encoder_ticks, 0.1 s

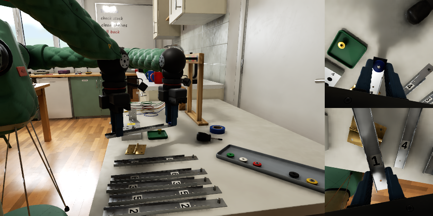R joints -5 119 -13 134 100 -57 27, 488 -486 84, 0 0 -100, 22 -98 0, 24. L joints 90 -17 -92 66 -89 89 -85, 684 -442 80, -1 3 -100, 22 -98 -3, 22. Torso joints 564. Camera 414 -1086 294, 34 91 -23, 94 -35 -1
1987,3404,1900,3577,3182,1401,2356,24,3071,1856,1003,2797,1031,3065,1083,22,564

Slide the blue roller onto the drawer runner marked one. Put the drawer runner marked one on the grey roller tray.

1989,3404,1899,3578,3181,1402,2356,0,3069,1857,1002,2797,1030,3064,1083,20,564
